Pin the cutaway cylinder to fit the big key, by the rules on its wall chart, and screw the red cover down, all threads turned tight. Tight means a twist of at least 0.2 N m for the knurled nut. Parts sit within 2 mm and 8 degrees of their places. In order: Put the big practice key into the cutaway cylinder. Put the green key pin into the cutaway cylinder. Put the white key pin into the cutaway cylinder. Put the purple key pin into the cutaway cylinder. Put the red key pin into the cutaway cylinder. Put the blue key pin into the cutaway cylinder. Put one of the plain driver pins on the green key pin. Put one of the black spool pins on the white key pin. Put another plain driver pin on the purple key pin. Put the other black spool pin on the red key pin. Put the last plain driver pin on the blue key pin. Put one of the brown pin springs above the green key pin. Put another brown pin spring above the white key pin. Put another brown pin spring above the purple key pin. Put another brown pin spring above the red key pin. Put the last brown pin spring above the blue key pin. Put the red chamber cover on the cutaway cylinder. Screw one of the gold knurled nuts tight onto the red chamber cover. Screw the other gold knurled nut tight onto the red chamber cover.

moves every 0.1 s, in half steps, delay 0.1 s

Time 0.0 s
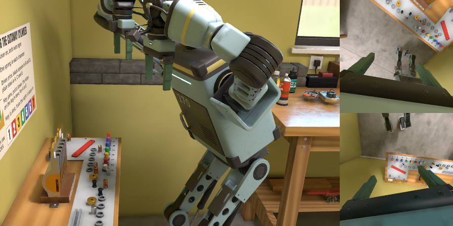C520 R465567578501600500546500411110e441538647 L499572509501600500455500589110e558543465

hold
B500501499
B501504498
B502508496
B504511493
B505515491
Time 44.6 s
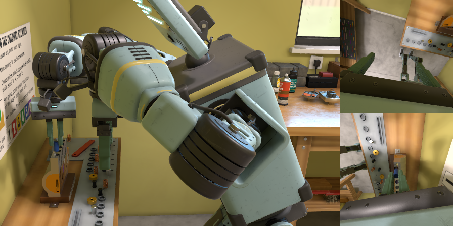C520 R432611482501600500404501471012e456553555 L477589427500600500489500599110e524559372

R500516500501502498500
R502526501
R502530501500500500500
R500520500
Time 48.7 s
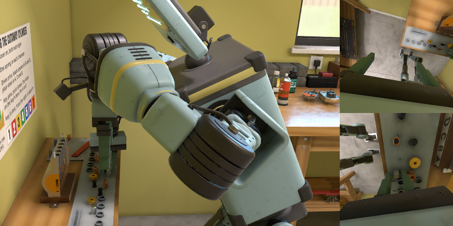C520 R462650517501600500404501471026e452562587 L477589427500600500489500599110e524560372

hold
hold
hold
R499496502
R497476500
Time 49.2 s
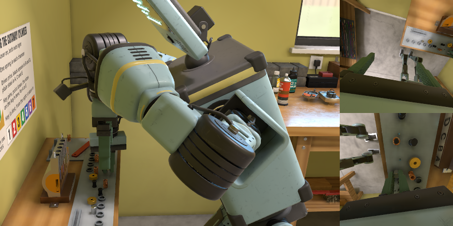C520 R462650517501600500404501471012e452562587 L477589427500600500489500599110e524560372

R497452497
R485428493
R471410489e517456511
R454408483e516458500
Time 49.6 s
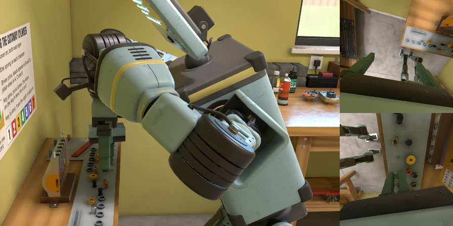C520 R459638516501600500404501471012e455555589 L477589427500600500489500599110e524560372

R443414478e512466492
R434422476501500498500
R426426473
R419438469
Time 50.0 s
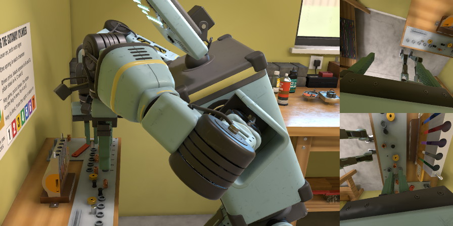C520 R446619512502600501404502471012e456550586 L477589427500600500489500599110e524560372

R419454469
R434486476
R457514486
R479518493
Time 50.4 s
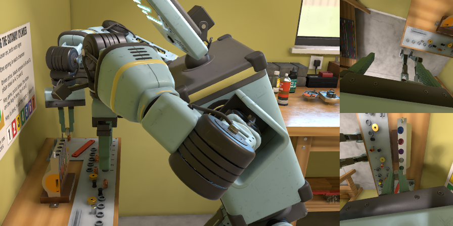C520 R431612506502600501404502471012e455552578 L477589427500600500489500599110e524560372

hold
hold
hold
R499508502
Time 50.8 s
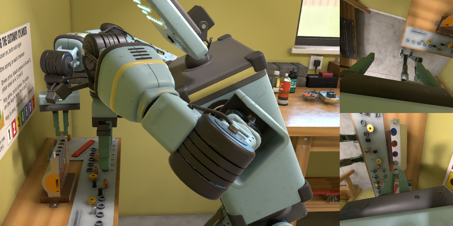C520 R430614505501600501404502471012e454552578 L477589427500600500489500599110e524560372

R500516500499502502500
R502520501
R502520501
R500514500
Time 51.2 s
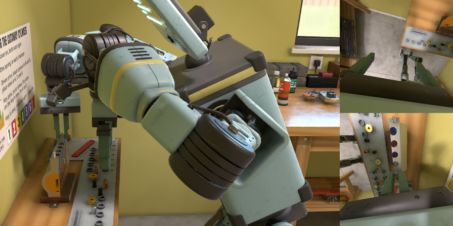C520 R430617506501600500404501472012e454554578 L477589427500600500489500599110e524560372

hold
hold
hold
R500500500500500500514
hold
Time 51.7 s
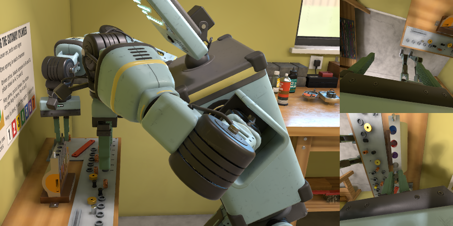C520 R430618506501600500404501472012e454554578 L477589427500600500489500599110e524560372

hold
hold
R507490498500498500500
R518474494500494500500e508478496
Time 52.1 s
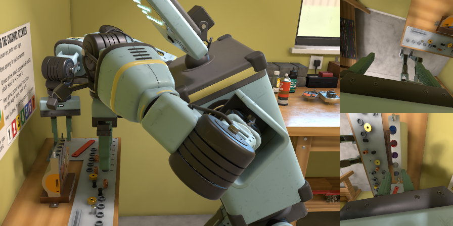C520 R430618506501600500404501472026e454554578 L477589427500600500489500599110e524560372

R540478489500488500500
R569504479500476500500
R586536475500466500500
R587554473500458500500
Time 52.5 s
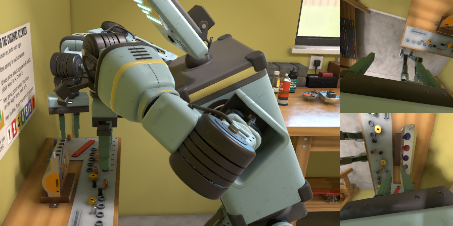C520 R441617502500600500409500459026e455551577 L477589427500600500489500599110e524560372

R570570478500456500500
R546584486500460500500e487536479
R522588495500468497500e487538484
R507580498498478499500e488540490
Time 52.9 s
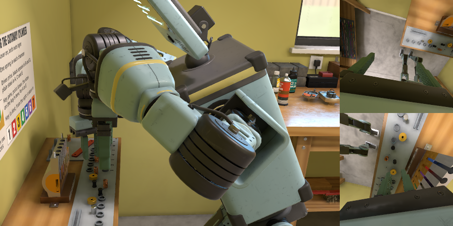C520 R454633498500600500425500434026e452559572 L477589427500600500489500599110e524560372

R500556500500486500500e491532492
R500526500
hold
hold
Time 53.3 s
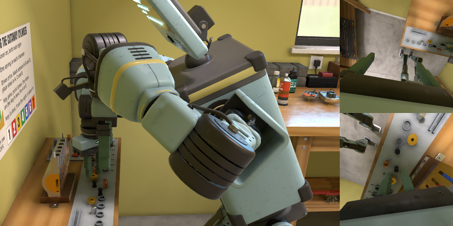C520 R455643498501600500431501427026e451563571 L477589427500600500489500599110e524560372

hold
hold
R500516500
R500534500
R502536501
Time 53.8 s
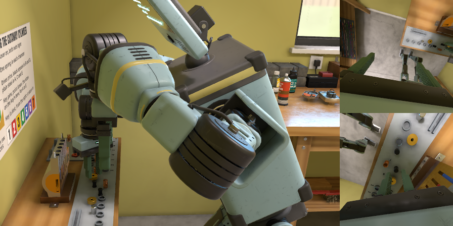C520 R455645498501600500431501427026e450565571 L477589427500600500489500599110e524560372

R499526502
R500514500
hold
hold
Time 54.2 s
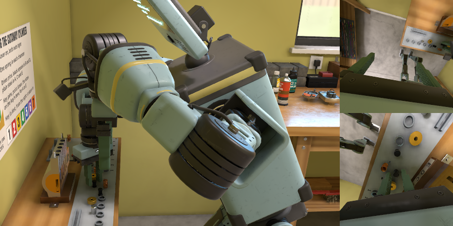C520 R455650498501600500431501427026e450567570 L477589427500600500489500599110e524560372

hold
R500500500500500500474
hold
hold
hold
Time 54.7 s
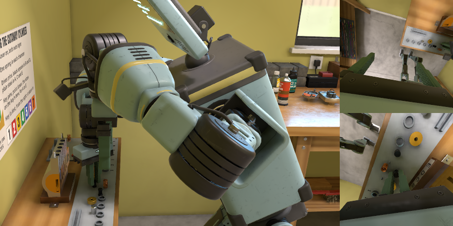C520 R455650498501600500431501427012e450567570 L477589427500600500489500599110e524560372

hold
hold
R500490500
R500468500
R500442500500506500500
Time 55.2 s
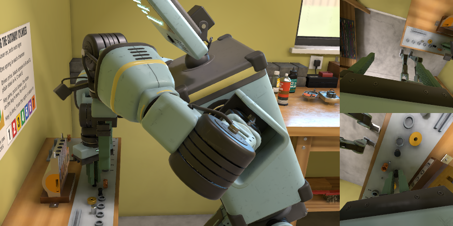C520 R455647498501600500431501427012e450565571 L477589427500600500489500599110e524560372

R500418500500516500500
R490408502500526500500
R472410503500532500500e517448514
R451418503500536500500
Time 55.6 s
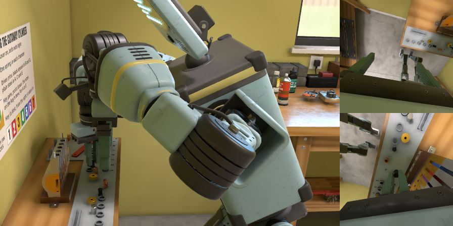C520 R452628498500600500420500441012e453555574 L477589427500600500489500599110e524560372

R438424503501538498500
R429432504501538498500
R425440506500532500500
R437464505499524502500
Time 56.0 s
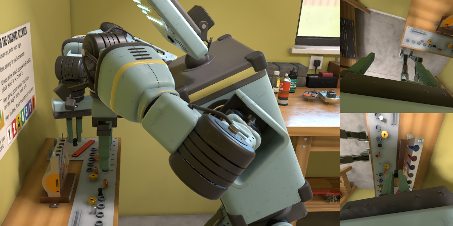C520 R437613499502600500407502464012e455551574 L477589427500600500489500599110e524560372

R455498504500516503500
R476518501
R490512500
R498504499500500500500
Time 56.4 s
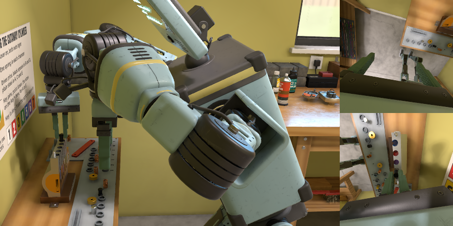C520 R430614500501600500404501471012e454552573 L477589427500600500489500599110e524560372

hold
hold
R500506500
R500514500
R500520500
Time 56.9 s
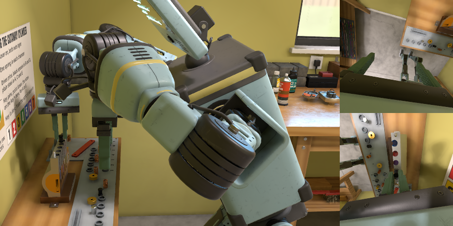C520 R430615500501600500404501471012e454553573 L477589427500600500489500599110e524560372

R500520500
R500512500
hold
hold
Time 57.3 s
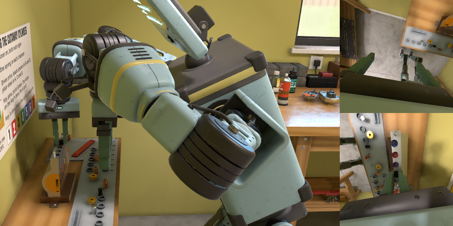C520 R430618500501600500404501471012e454554573 L477589427500600500489500599110e524560372

R500500500500500500514
hold
hold
hold
